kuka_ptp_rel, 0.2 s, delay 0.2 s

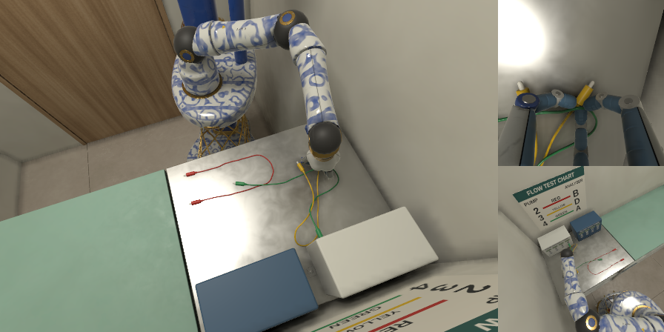R joints -81 71 -76 80 82 90 -77, 419 425 5, -18 22 -96, 18 97 19, 6, tips 0 -16 131, 9 7 131, -6 3 130. Torso joints 504. Base. Camera 761 218 731, -43 -4 -90, 0 100 -4

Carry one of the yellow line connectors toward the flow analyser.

PTP_REL {A1 0.00, A2 -1.18, A3 -0.39, A4 -0.39, A5 -1.04, A6 0.69, A7 0.54}
GRIP(0.0)
SET_middle({middle_x -0.3, middle_y 0.3, middle_z 0.9})
